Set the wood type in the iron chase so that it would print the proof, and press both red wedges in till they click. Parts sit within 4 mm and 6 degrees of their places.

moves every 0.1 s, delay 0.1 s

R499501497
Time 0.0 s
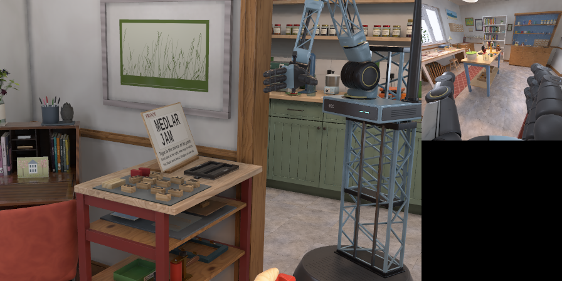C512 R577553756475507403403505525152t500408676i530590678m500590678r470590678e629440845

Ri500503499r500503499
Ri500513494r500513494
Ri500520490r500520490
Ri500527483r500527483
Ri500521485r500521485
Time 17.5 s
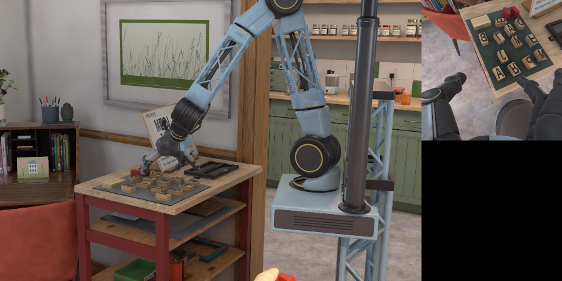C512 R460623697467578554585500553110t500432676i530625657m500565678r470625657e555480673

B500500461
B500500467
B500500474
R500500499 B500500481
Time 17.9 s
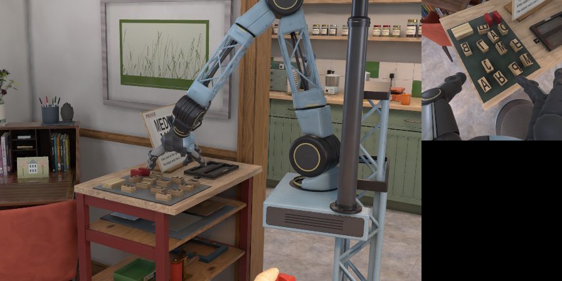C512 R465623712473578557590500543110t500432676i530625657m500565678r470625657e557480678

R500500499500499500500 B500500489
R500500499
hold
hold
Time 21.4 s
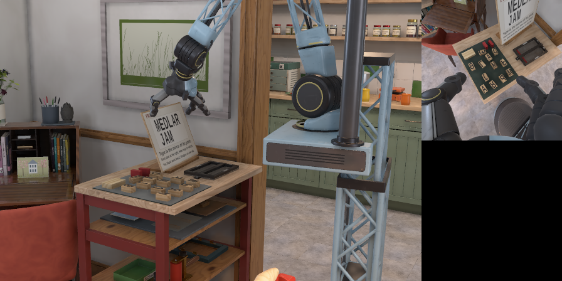C512 R466576715474578557591500542110t500432676i530625657m500565678r470625657e557432680

R500504500499499500500t500503500m500497500
R498518502497497498500t500507500m500494500
R495531505493494496500t500510500m500491500
R491533508490490494500t500510500m500490500
R490526509488488492500t500508500m500489500
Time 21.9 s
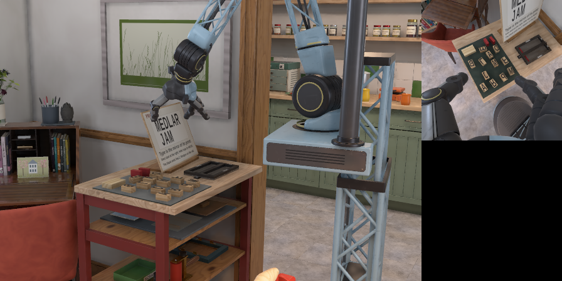C512 R465582715474581553589499545099t500438676i530625657m500560678r470625657e553434684

R490521509487487492500t500506500m500489500
R488521510487487492500t500505500m500489500
R488522511487486491500t500506500m500488500
R488522510488486490500t500508500m500488500
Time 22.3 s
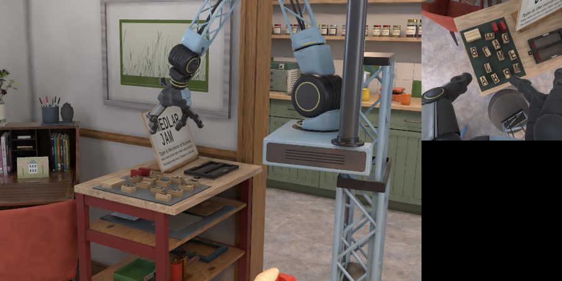C512 R461592719476591534580498560078t500446676i530625657m500547678r470625657e548438696

R488522510488486489500t500510500m500488500
R488522510488486488500t500511500m500489500e487531558
R488522510488486488500t500512500m500495500e484532550
R488528508489487489500t500512500m500495500e477535543
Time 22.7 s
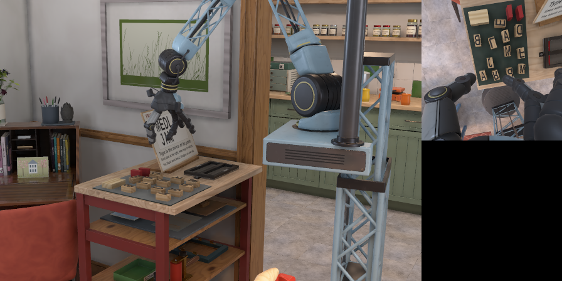C512 R456601722487598515567497574053t500455676i530625657m500532678r470625657e543448717

R490540507492489490500t500508500m500499500
R492550505494492492500t500508498i500497503m500484496r500497503
R496555503497495496500t500501500i500501500m500499500r500501500
R499553500t500503500i500501500
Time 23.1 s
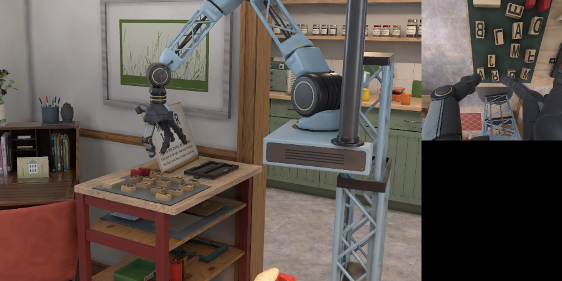C512 R452616725500600502554498584036t500467676i530624657m500526677r470624657e532464734

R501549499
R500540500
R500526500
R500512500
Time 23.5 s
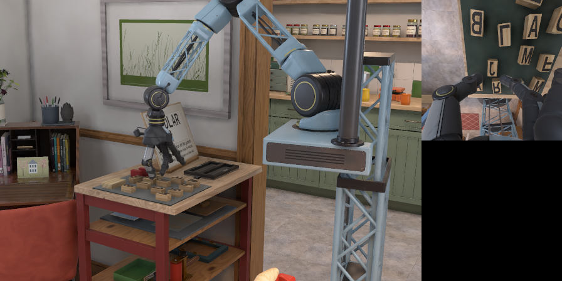C512 R452636725501600501553499585035t500469675i530624657m500527678r470624658e521476739

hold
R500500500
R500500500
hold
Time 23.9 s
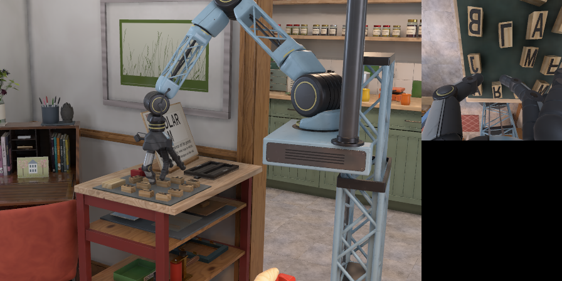C512 R452639725501600501553499585034t500469675i530625657m500527678r470623658e520478739

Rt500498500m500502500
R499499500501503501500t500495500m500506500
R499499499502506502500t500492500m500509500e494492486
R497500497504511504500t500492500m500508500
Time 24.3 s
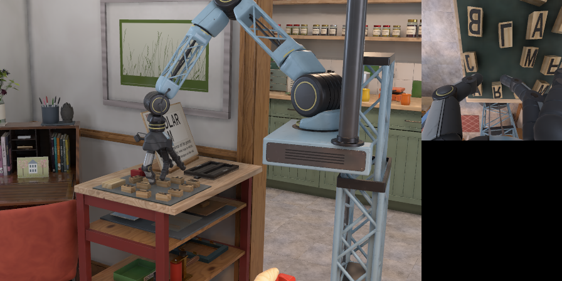C512 R452640725500600502554498584038t500468676i530625657m500530678r470623658e519478739

R496500495506516506500
R496500494507519507500
R496499495507519507500e481485458
R496499495508519506500e482490463
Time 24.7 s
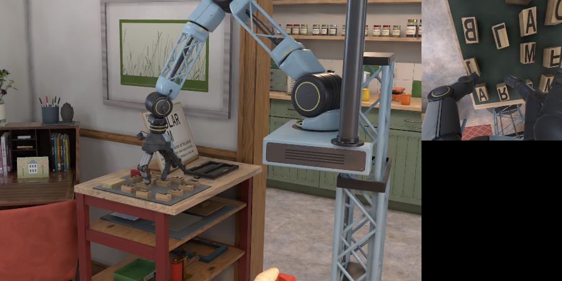C512 R450640723494599509570498572053t500461676i530625657m500537678r470623658e514472726

R495500496509518505500e482494467
R494500494509518505500e480496463
R494500493509518505500e479497459
R493499493510520505500
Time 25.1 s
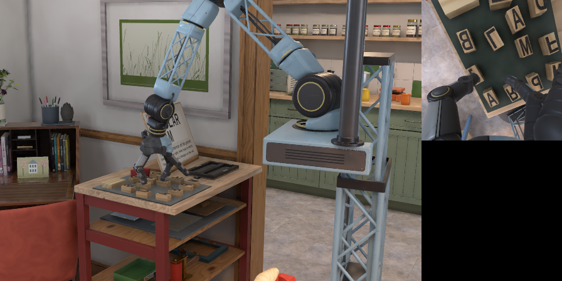C512 R448640722490597522586497552054t500460676i530625657m500538678r470623658e507469712

R493500494512523504500
R492500493513524503500
R491501493514527502500
R489501492518534501500
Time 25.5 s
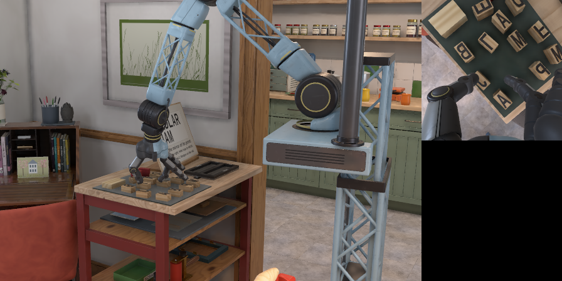C512 R446640720493592538597498524054t500460676i530625657m500538678r470623658e498470696

R486502490521538499500
R485503489521538496500
R489502492517532495500
R494502495511521496500
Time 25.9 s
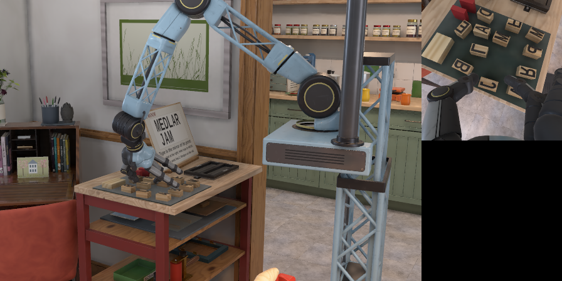C512 R441640716517580558597498475054t500460676i530625657m500538678r470623658e484483683

R498501497506511498500
R500501498502504499500
R500500500
R500500501
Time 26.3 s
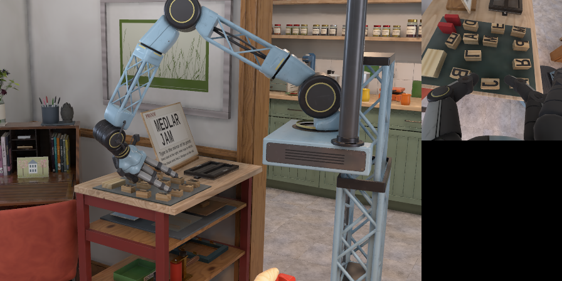C512 R440640715532572561589498455054t500460676i530625657m500538678r470623658e478491679

hold
hold
hold
R501500501
R501500502
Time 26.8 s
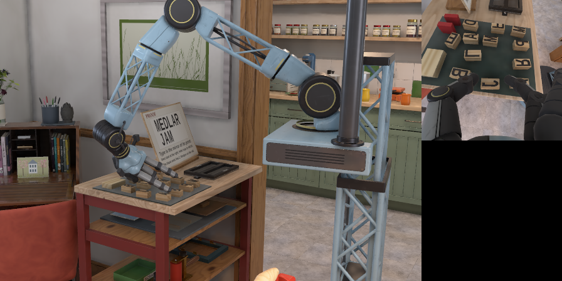C512 R440640715532572561590498455054t500460676i530625657m500538678r470623658e478491680

hold
hold
R500499499
hold
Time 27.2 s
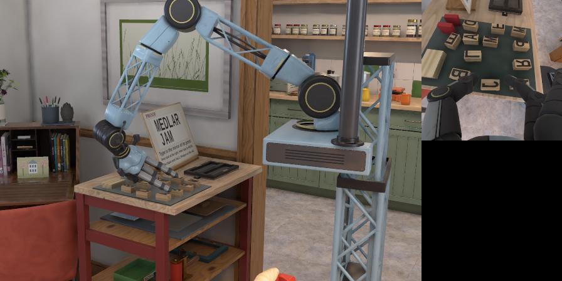C512 R440640716532573561590498455054t500460676i530625657m500538678r470623658e478491680

R500500499
R499504499
R497509498500499500500
R496513497
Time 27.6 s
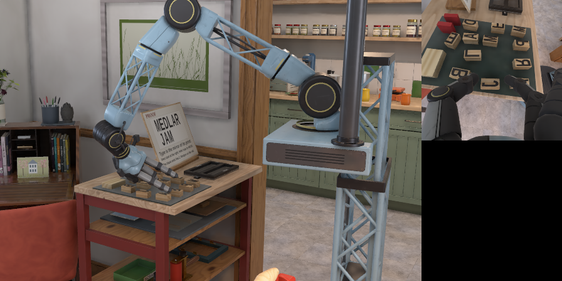C512 R440641715532573561590498456054t500460676i530625657m500538678r470623658e478492680

R497515498
R499515499
R500513500m500499500
R500509500t500504500m500495500
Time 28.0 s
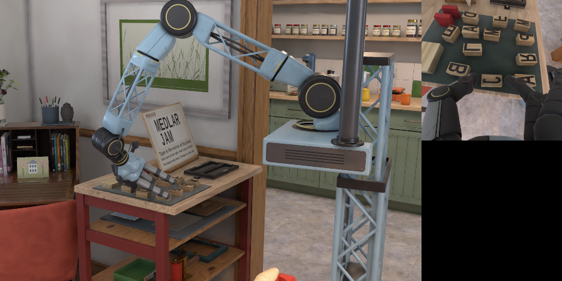C512 R439647714532572561590498456054t500460676i530625657m500538678r470623658e476496679

R500506500
Rt500504500m500495500
Rt500504500m500495500
Rt500501500i500498501m500497499r500500499
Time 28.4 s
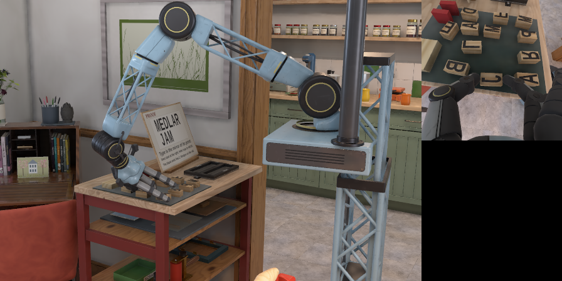C512 R438649714531572561590498456047t500463676i530625657m500534678r470623658e474498679

R501500500i500495504r500499501
Ri500494505r500498501
Ri500496503r500499500
R500500500i500496503
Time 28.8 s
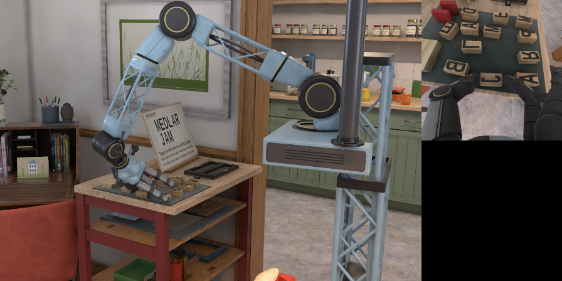C512 R439649714531573561590498456047t500463676i530620661m500533678r470620661e475498679

R500498500i500497503r500496503
R500494500
R501488501
R503480504
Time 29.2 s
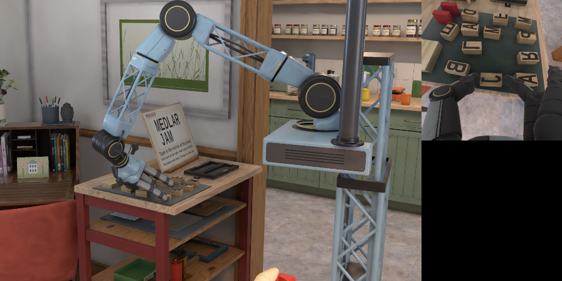C512 R439647714531572561590498456047t500463676i530617664m500533678r470616663e475498679

R509477511
R519481523500501500500
R530490535i500501499m500498500
R537496545500502499500e513485518
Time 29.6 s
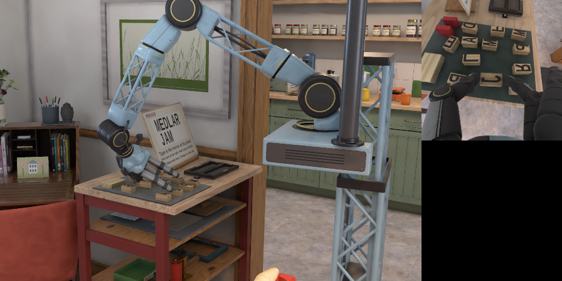C512 R444640720531573561590498456047t500463676i530616664m500533678r470616664e479490682

R540499550
R541500551500502500500t500502500i500499501m500497500
R542500551500502500500
R543499551
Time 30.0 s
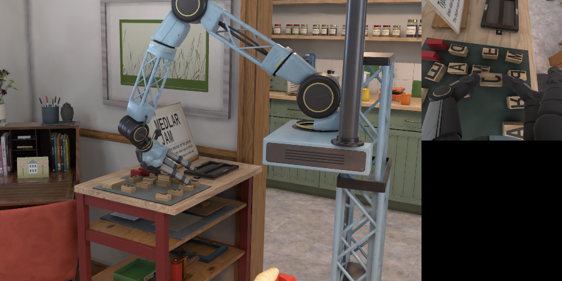C512 R459639740533572560589498454047t500463676i530617664m500533678r470616664e484485690

R543499550500501500500i500501499
R542499551500502500500
R542499551
R542500551500502500500i500499500
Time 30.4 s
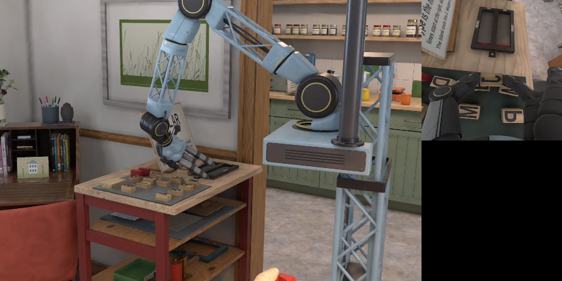C512 R476639761535573560588498452047t500463676i530617664m500533678r470616664e490482700

R543500551
R542499551
R542499550500501500500
R542499550501502500500e511502523
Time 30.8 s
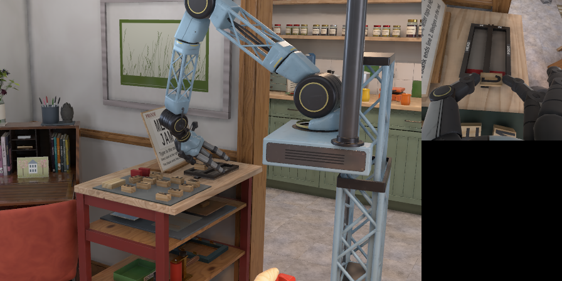C512 R492639782535573559587498451047t500463676i530615664m500533678r470616664e495480711

R542500551501502500500e511504524
R541500551e513504525
R540500549500501500500e515505527
R538502545500501500500e513507525
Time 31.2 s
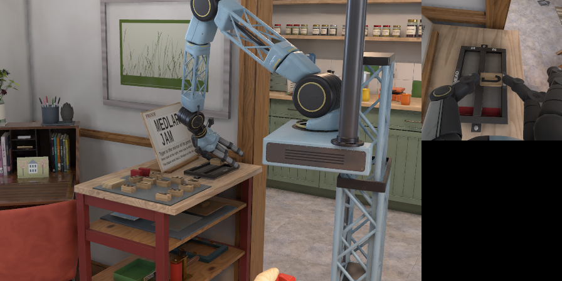C512 R509639803537572558586498449047t500463676i530615664m500533678r470616664e500482721

R531503536
R519504523500501500500
R509502512
R503501504
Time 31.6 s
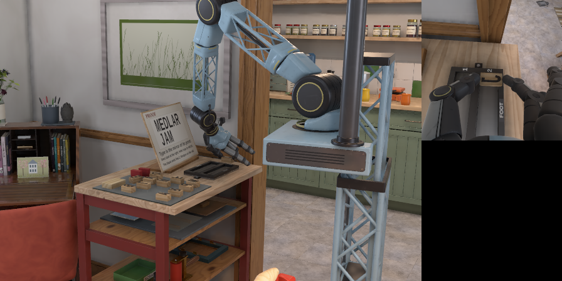C512 R519641816538573557585498447047t500463676i530615664m500533678r470616664e505484730

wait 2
R500500500
hold
R499503501500499499500
R497506503499499498500
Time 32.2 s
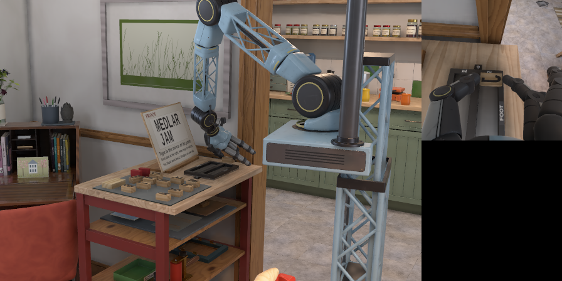C512 R520641817538573557585498447047t500463676i530615664m500533678r470616664e505485731

R497509503498500497500
R498509503
R500508500499500499500
R500506500
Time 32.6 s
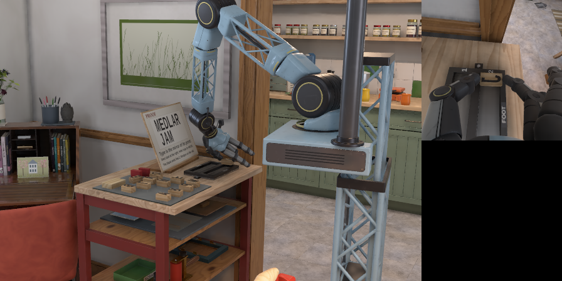C512 R519644818540572556585494447047t500463676i530615664m500533678r470616664e504488733

R500504500
R500503501
R499501501
R499501501
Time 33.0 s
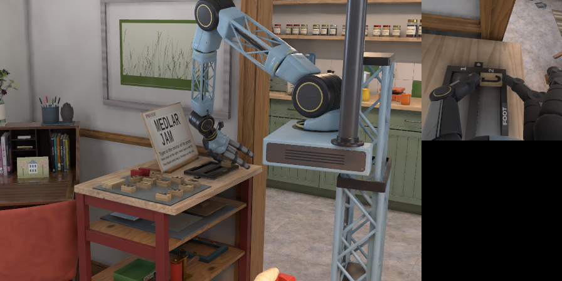C512 R519646818540572556585494448047t500463676i530615664m500533678r470616664e504490734

R500502501501500501500
R501503500501500502500
R502503500502500502500t500502499m500496499
R502501501502500502500t500502500
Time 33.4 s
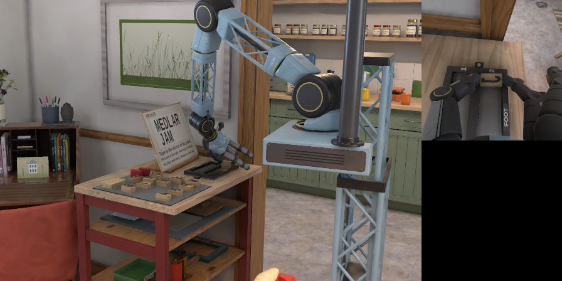C512 R519647818539572557585495448045t500464676i530615664m500533678r470616664e503490734

hold
R501500500500500501500t500502500
hold
hold
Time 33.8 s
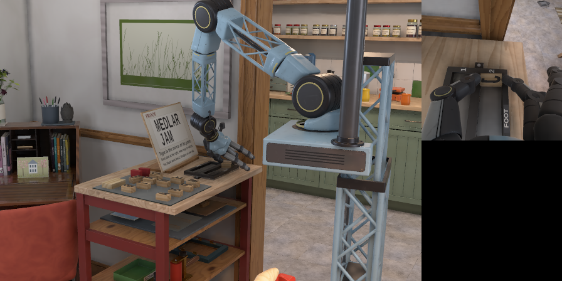C512 R519647818538572558585498447044t500464676i530615664m500532678r470616664e502491733

hold
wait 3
R501501500
hold
hold
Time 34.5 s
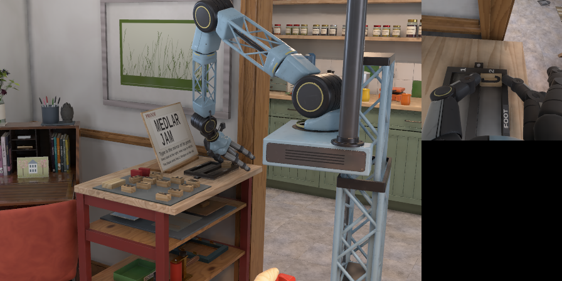C512 R520647818537572558585498447044t500464676i530615664m500532678r470616664e502491733

R500500500
Rt500501500m500499500
R500499500t500499500m500501500
hold
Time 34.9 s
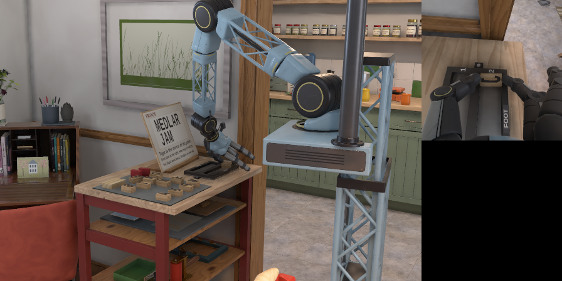C512 R520647818537572558585498447044t500464676i530615664m500532678r470616664e502491733

R500496500t500499500m500501500
R500493499t500497500i500502499m500503500r500502499
R499486497i500506496m500504500r500505496
R496482492t500499500i500507495m500502500r500506495
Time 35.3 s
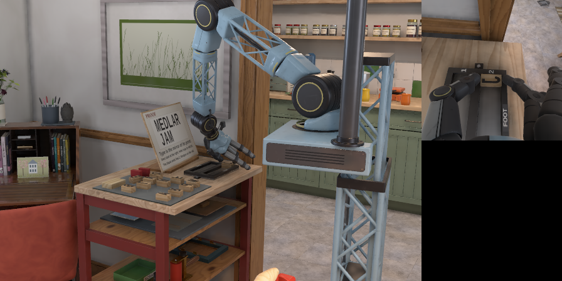C512 R520645818538573558585498447048t500463676i530617663m500534678r470617663e503489733

R488485480500499500500t500497500i500505496m500504500r500506495
R480493466i500503497
R472498453
R468500447500499500500i500503497r500501499
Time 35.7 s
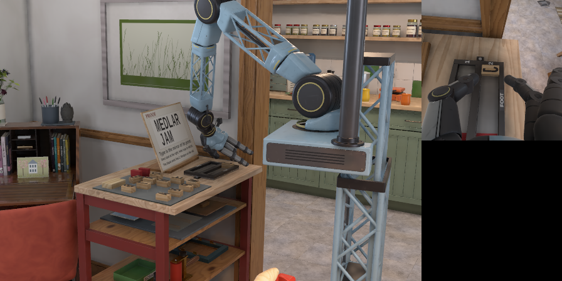C512 R514640808537573558586498448055t500460676i530622660m500538678r470624658e503483727

R468500443i500505496
R468500444
R468501444500499499500i500503497e484496468
R468501443e484498468
